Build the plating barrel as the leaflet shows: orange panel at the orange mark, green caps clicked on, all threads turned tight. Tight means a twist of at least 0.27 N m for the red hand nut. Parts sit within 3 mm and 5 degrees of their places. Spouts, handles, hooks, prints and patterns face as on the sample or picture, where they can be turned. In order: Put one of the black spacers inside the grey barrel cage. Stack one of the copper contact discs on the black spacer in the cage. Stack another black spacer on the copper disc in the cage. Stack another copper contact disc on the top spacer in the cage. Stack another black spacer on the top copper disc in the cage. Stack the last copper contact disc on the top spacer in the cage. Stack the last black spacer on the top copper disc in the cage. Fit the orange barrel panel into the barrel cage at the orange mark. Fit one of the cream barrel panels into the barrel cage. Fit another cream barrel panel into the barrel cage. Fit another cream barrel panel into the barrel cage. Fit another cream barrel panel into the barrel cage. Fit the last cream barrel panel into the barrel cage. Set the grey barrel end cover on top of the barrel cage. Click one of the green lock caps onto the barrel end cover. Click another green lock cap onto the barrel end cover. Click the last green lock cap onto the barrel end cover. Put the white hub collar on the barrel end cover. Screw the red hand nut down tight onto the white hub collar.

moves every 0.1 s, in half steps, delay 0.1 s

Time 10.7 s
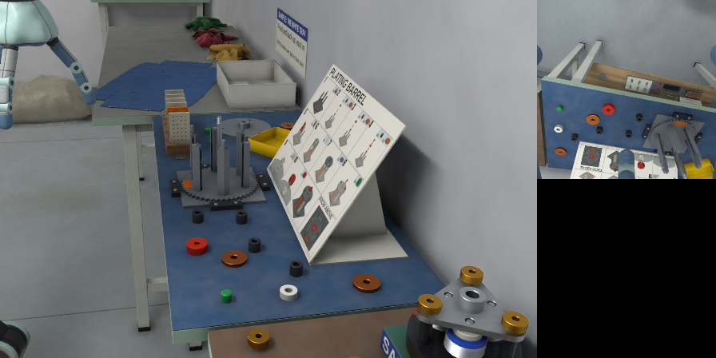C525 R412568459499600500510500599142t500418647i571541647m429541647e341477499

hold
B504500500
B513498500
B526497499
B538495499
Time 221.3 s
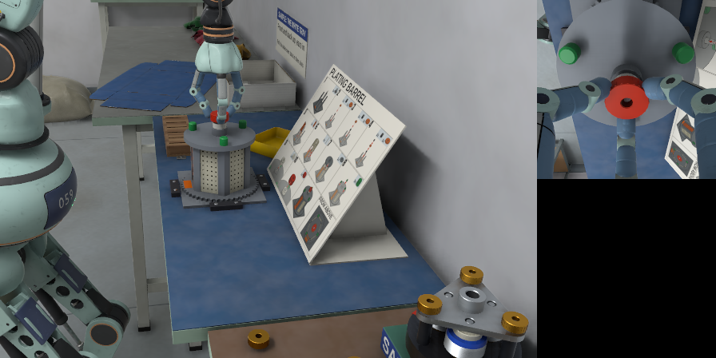C525 R477596533500600501591500458030t500477646i520512646m480511647e408480530

R500500503501610502500
R500500503503608500500
R500500503502608499500
R501500502500610500500
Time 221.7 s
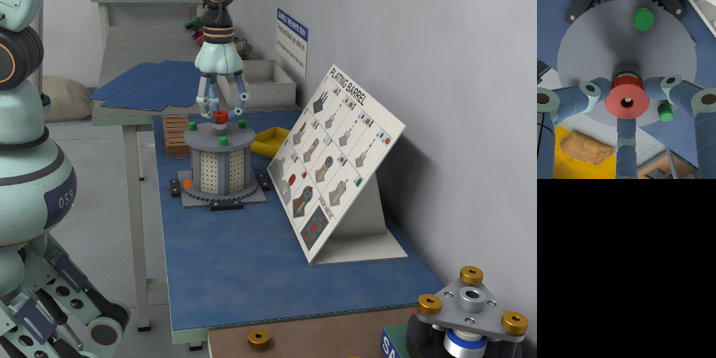C525 R477596533500600501530501405030t500477646i520512646m480511647e408480530

R501500502501610502500
R501500502501608502500
R500500500501608502500
R500500500500610500500
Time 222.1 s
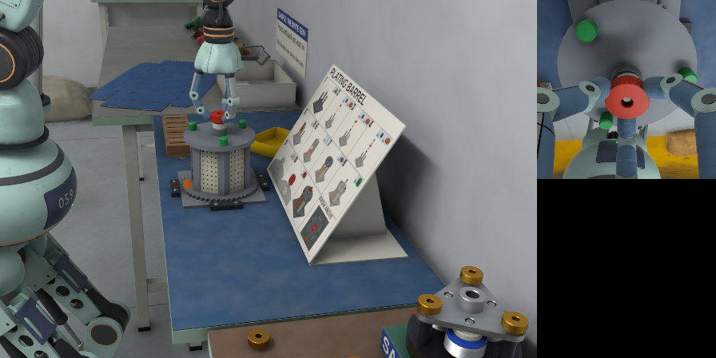C525 R477596533499600501451501413030t500477646i521512646m481511647e408480530

R498500501500610500500
R500500500500600500500
R500500500501564502500
R500500500500522500500
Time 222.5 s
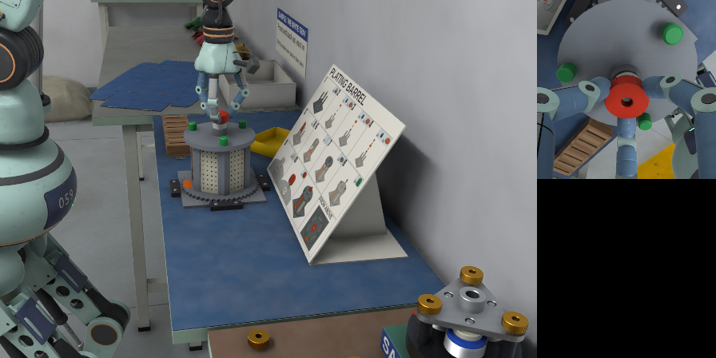C525 R477596533500600501404500471030t500477646i521511646m481511647e408480530

Rt500517493i480489490m520487489
Rt500514494i484491492m517489491
Rt500510496i488493495m513491494
R500500500500496500500t500504498i496498498m505497498
R500500500500492500500t500499500i501500500m499500500
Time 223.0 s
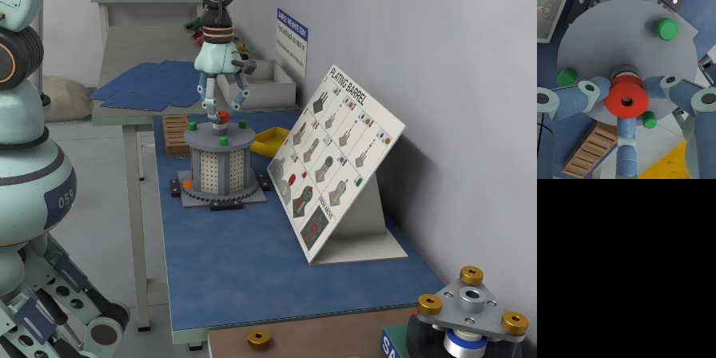C525 R477596533500600501403500475031t500476646i521511646m481511647e408480530

R500500500500488500500t500497500i502501500m498502500
R500502500500478500500t500496500i504502500m496503500
R500502500500444500500t500494500i505503500m493504500
R500500500500410497500t500496500i505503500m495503500
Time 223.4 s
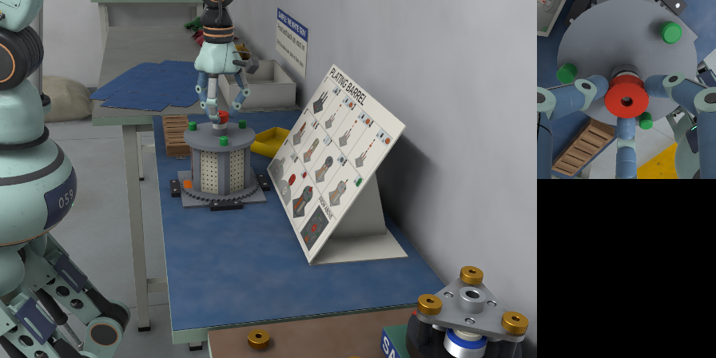C525 R477596533500600501406500465037t500473647i523513646m478513647e408480530

R500500500500394497500i502501500
R500500500499392498500
R500500500499392498500
R500500500500392500500
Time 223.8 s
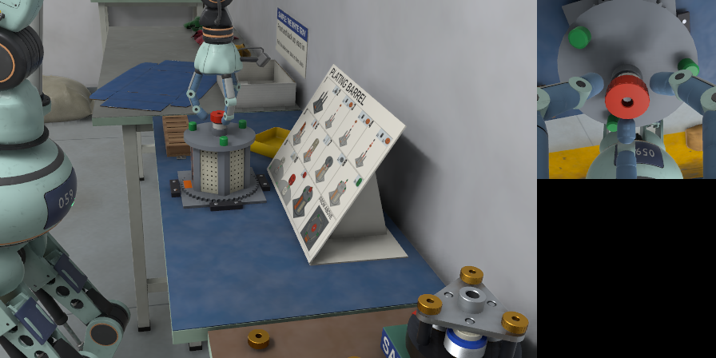C525 R477596533500600501455501411046t500469647i527515646m473515647e408480530

R500500500500390500500
R500500500499392498500
R500500500499392498500
R500500500499392498500
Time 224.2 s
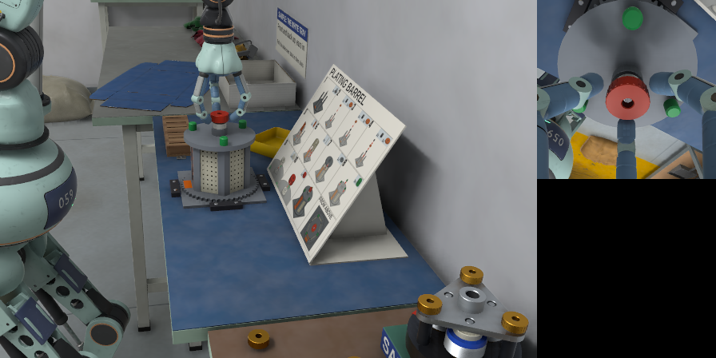C525 R477596533500600501535501406046t500469647i527515646m473515647e408480530

R500500500500390500500
R500500500500390500500
R500500500500390497500
R500500500500392497500
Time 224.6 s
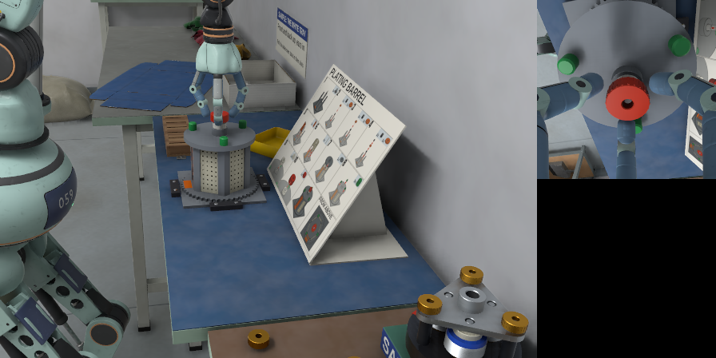C525 R477596533500600501596500471046t500469647i527515646m473515647e408480530

R500500500499392498500
R500500500499390498500
R500500500499392498500
R500500500499392498500
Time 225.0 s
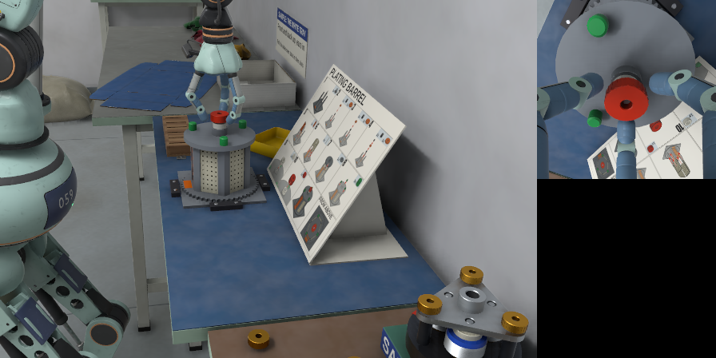C525 R477596533500600501591499542046t500469647i527515646m473515647e408479530

R500500500499392498500
R500500500499392498500
R500500500499392498500
R500500500499390498500
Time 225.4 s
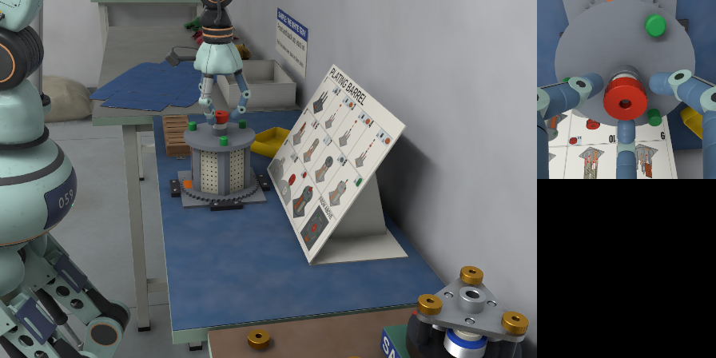C525 R477596533500600501532498595046t500469647i527515646m473515647e408479530

R500500500499392498500
R500500500499392498500
R500500500499394498500
R500500500499392498500
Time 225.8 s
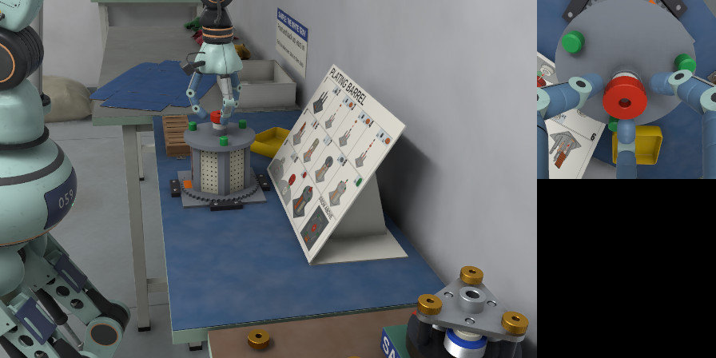C525 R477596533500600502452499588046t500469647i527515646m473515647e408480530

R500500500499390498500
R500500500499396498500
R500500500500438500500
R500500500500478500500
